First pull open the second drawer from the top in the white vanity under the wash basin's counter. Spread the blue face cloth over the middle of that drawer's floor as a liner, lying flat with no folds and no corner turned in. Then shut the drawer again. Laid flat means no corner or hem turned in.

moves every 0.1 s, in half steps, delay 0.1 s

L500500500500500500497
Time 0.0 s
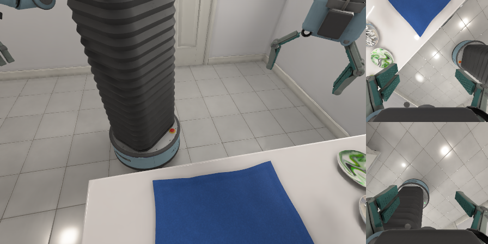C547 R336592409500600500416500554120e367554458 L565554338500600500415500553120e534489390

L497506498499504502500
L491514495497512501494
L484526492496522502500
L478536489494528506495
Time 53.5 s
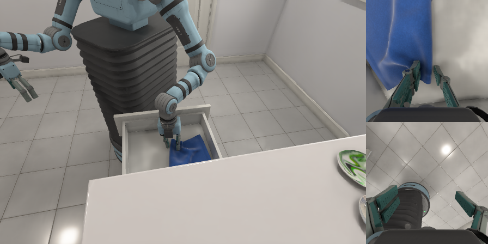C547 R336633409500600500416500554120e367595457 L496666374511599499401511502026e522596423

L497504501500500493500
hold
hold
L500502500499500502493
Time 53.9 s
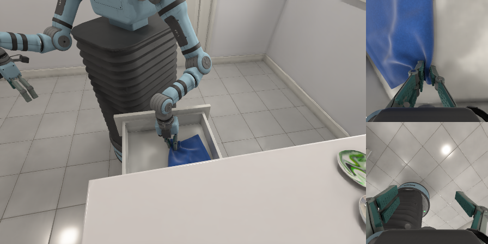C547 R336633409500600500416500554120e367595457 L495666374516599499401516502014e519599424

hold
hold
L499504502502500501500
hold
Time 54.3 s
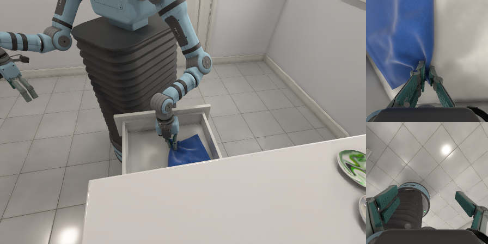C547 R336633409500600500416500554120e367595457 L495666374516599498401516502008e520599424

hold
L500502500
hold
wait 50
L497492501499498506500
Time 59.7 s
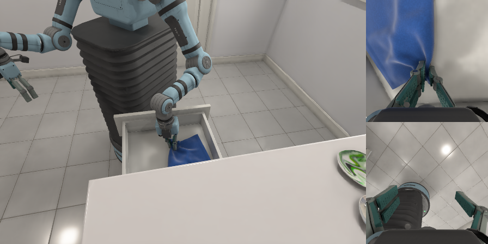C547 R336633409500600500416500554120e367595457 L495666374516599499401516502008e519598423

L496478500498498511500
L495460497497496517500
L493448496495496520500
L486444496496496519500
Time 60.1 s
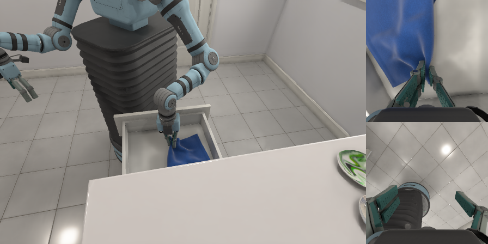C547 R336633409500600500416500554120e367595457 L494660373507600497400507500008e525594422

L477446496497496512500
L470446492497496505500
L468448490496496502500
L472456493499496502500
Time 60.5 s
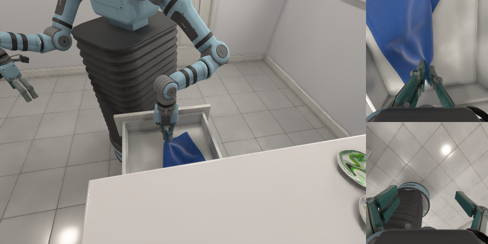C547 R336633409500600500416500554120e367595457 L490648372501600493400500497008e533585418

L480470495500496500500
L488484497
hold
hold
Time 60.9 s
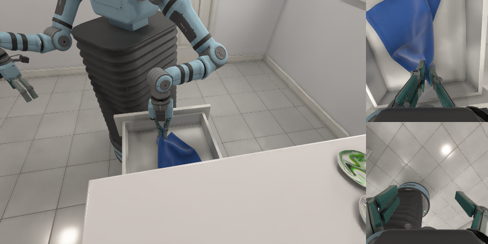C547 R336633409500600500416500554120e367595457 L486643371501600492400500495008e531586415

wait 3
L507506500
L516512500502498501500
L525522501504494500500
L530528501506494501500
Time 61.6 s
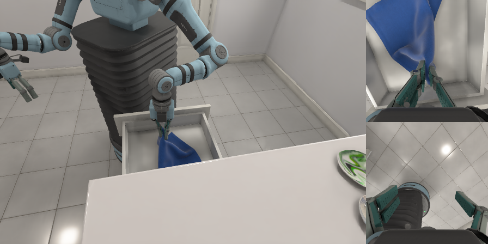C547 R336633409500600500416500554120e367595457 L488644371500600493400500494008e532585415

L527536502506494501500
L523538500504494500500
L516530500504494500500
L511520502
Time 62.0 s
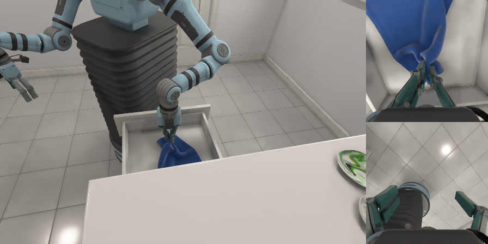C547 R336633409500600500416500554120e367595457 L493652371500600498401499490008e533584416

L506512501
hold
hold
hold
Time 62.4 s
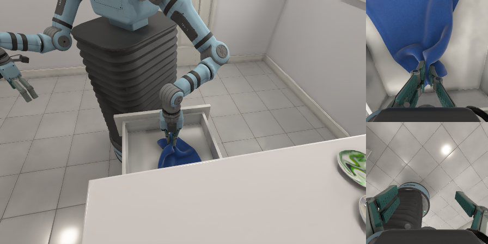C547 R336633409500600500416500554120e367595457 L495655371499600499401499488008e533585417

L516496500500498500500
L532494501500496500500
L541492501500494500500
L539492500
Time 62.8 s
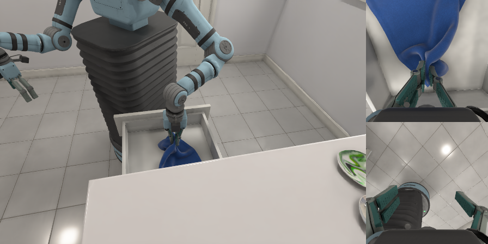C547 R336633409500600500416500554120e367595457 L499654372500600499401499486008e536581416

L525494501
L507498500503498499500
L500500500
hold
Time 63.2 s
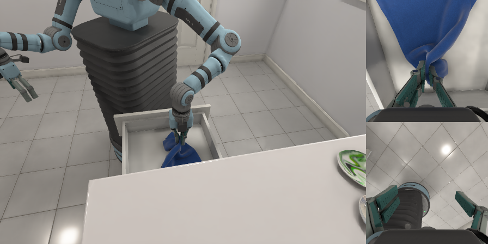C547 R336633409500600500416500554120e367595457 L503653371500600500401500484008e540574415

hold
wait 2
L500508500
L500516500
L500526500
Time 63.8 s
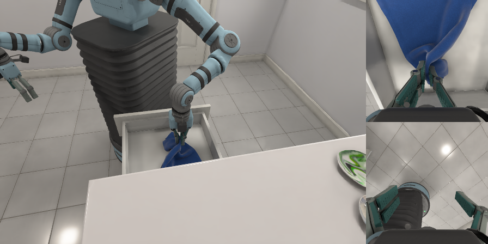C547 R336633409500600500416500554120e367595457 L503654372500600500401500484008e539576415

L498532499
L491530499
L480520498
L473510495
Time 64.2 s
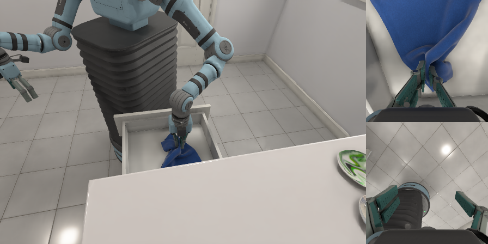C547 R336633409500600500416500554120e367595457 L503660371500600500401500484008e535583418

L465504493
L460504493497500501500
L460502493
L468502495
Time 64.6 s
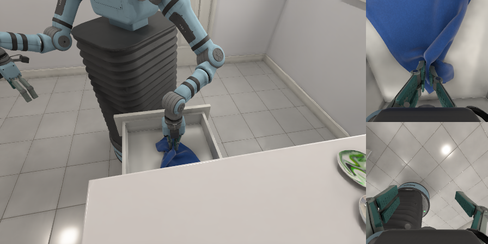C547 R336633409500600500416500554120e367595457 L496662370500600500401500484008e529590419

L477502496
L488502497
L496500500
hold
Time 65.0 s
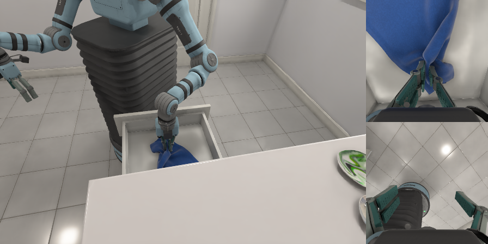C547 R336633409500600500416500554120e367595457 L491662369500600499401500484008e524594419

hold
L500506500500500500522
L500510500500500500523
L500502500
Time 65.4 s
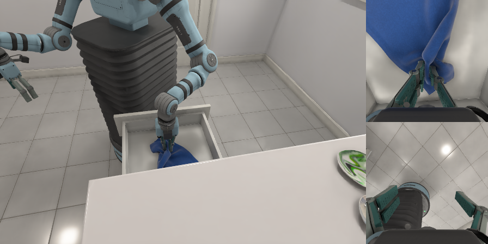C547 R336633409500600500416500554120e367595457 L491663369500600499401500485017e524594419

L500488500500500500509
L500470500
L499458502500502500506
L496450502503506499500
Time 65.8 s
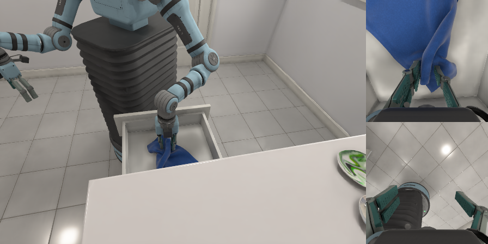C547 R336633409500600500416500554120e367595457 L491659369500600499401500485035e525593418

L490450501503512499509
L484456500503522499500
L478464498503530499513
L473468498504534500500
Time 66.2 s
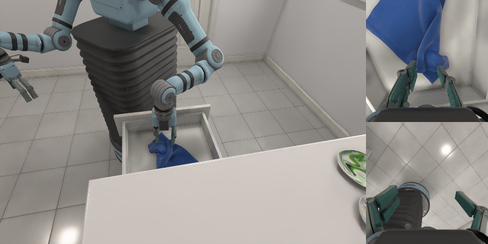C547 R336633409500600500416500554120e367595457 L488649369500600500400500496050e528589415

L472472500504536500511
L472478500504534500500
L477482500503530499503
L484486500503520499500
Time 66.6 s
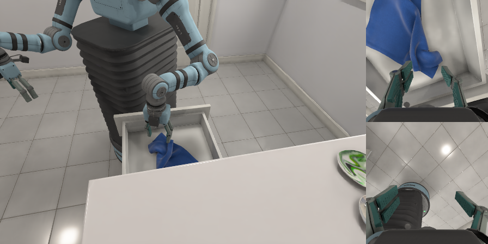C547 R336633409500600500416500554120e367595457 L482643369500600502402500521069e523591412

L490490501502512501500
L496496500500506500500
hold
hold
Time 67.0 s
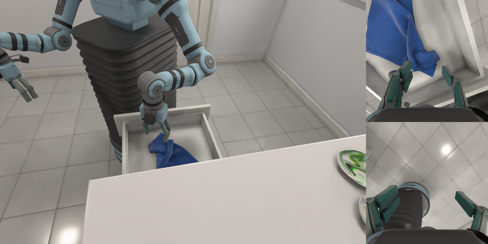C547 R336633409500600500416500554120e367595457 L481642369501600502404500529070e521593411

hold
L498502503502492501503
L497506505504482500496
L496510507506470501500
L494514510506456501489
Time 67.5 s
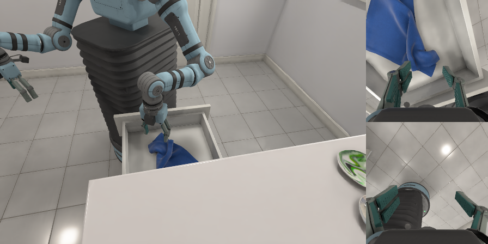C547 R336633409500600500416500554120e367595457 L480642369500600504403500523073e520593411

L492520514509444501500
L489522514511436502496
L489524514511432502500
L491522515511434502495
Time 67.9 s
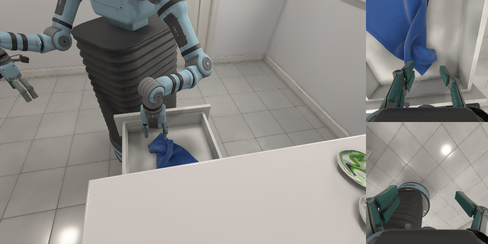C547 R336633409500600500416500554120e367595457 L478646372497599510401498485057e518595412

L491522515510434503500
L491522515510434503497
L489524514512434503500
L489524514512436503497
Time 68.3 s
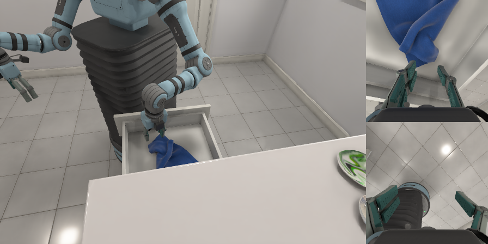C547 R336633409500600500416500554120e367595457 L476651375489598514420500439049e519596415

L491526511508446502500
L494528510506456501500
L496532507503472502500
L498534503502484501500
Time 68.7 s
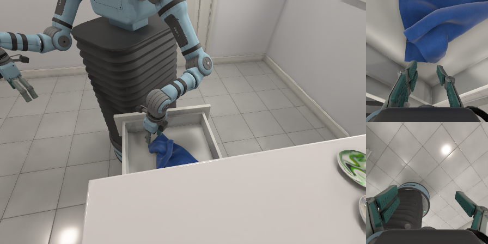C547 R336633409500600500416500554120e367595457 L475657378482597516451505413046e519597418

L499534502
L500530500
L500520500
L500512500
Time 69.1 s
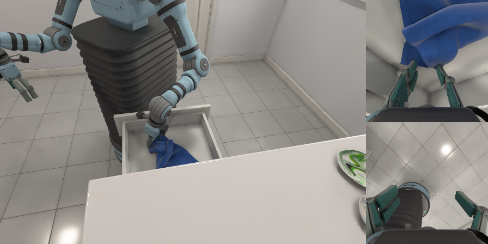C547 R336633409500600500416500554120e367595457 L474665378480597516457506410046e516599420

L500506500
hold
hold
L499506502500516500511
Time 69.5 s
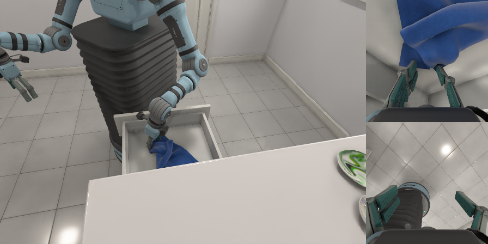C547 R336633409500600500416500554120e367595457 L474666378480597515457506410046e516600420

L498506503499530502523
L495508504499536502500
L495508504499532502527
L495508504500528500500
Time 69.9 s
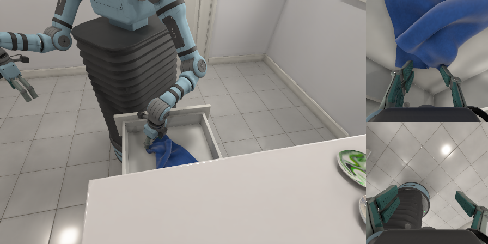C547 R336633409500600500416500554120e367595457 L474666378482597517443504418069e514600419

L495508501500524500515
L495508501500518500500
L496508502500514500512
L496508502500512500500
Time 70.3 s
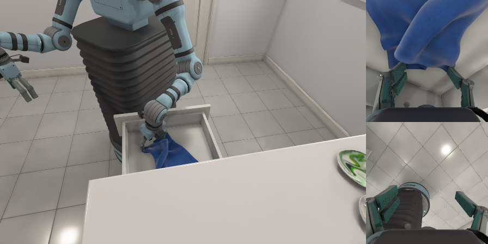C547 R336633409500600500416500554120e367595457 L473667379485597520429503429093e510602419

L495508501499512502510
L493508503500510500500
L496508502500508500508
L496508502500506500500
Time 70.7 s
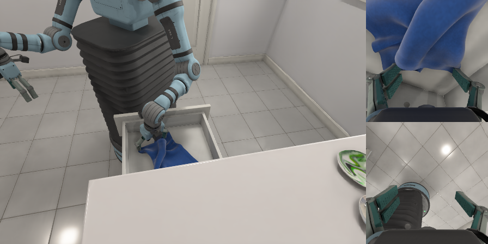C547 R336633409500600500416500554120e367595457 L472669379486597521424503435112e508603419

L496506502500506500500
hold
L500504500
hold
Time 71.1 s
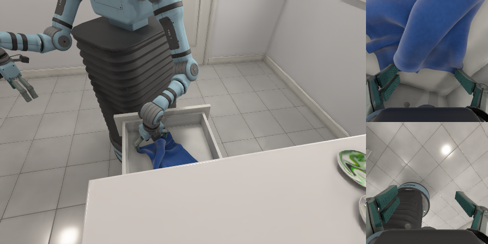C547 R336633409500600500416500554120e367595457 L471670380487597521421503438119e507604419

hold
L503494502490502513500
L507486504481504524500
L518482509478506529497
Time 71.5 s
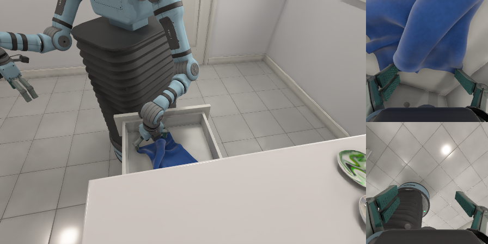C547 R336633409500600500416500554120e367595457 L471669380484597519421499439119e509603420

L532484512480510525500
L546490516487516518500
L556494519494520510500
L556498519497520505500
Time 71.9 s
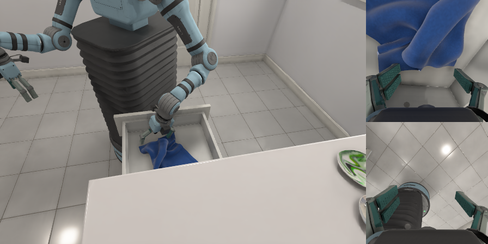C547 R336633409500600500416500554120e367595457 L477666382470595507418478446115e527594426

L546500516497518501500
L529500510498512499500
hold
hold
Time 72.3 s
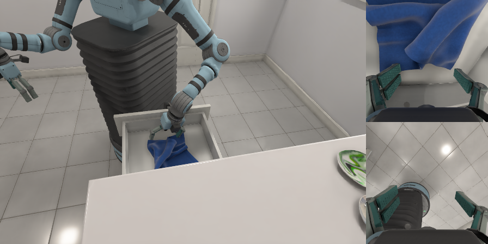C547 R336633409500600500416500554120e367595457 L487666385469595508413476457115e535586425

hold
L502494501
L502484501
L500472500
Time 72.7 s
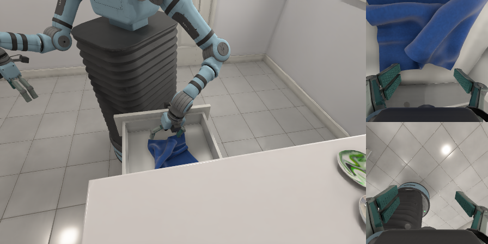C547 R336633409500600500416500554120e367595457 L487665385470595509413476457116e535585425

L500464500501498498490
L501462498505492496500
L501466494507488492474
L502474492509482489500
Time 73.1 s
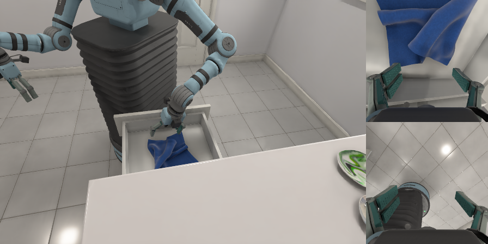C547 R336633409500600500416500554120e367595457 L487659385471595509413477456110e539579422

L503484490511478486472
L503488490513476482500
L503490490513474482475
L502492492511476486500
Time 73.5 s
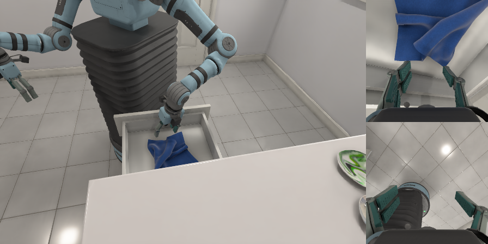C547 R336633409500600500416500554120e367595457 L488654383480597512420491441070e538580419

L502494492510480487489
L501496494508486491500
L500498496504492493500
hold
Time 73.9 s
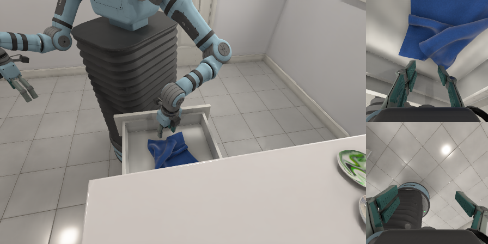C547 R336633409500600500416500554120e367595457 L488653382486598517429503430051e534584417

hold
hold
L500518500
L500534500500500500503
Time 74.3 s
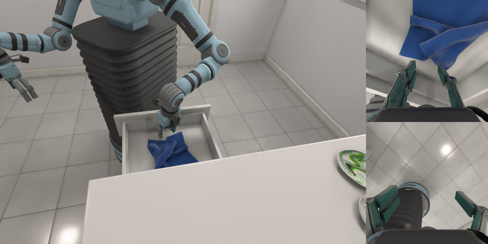C547 R336633409500600500416500554120e367595457 L488653381488598518430504429051e533584417

L500542500500500500503
L498542499498500499503
L498542499498500499495
L498540499
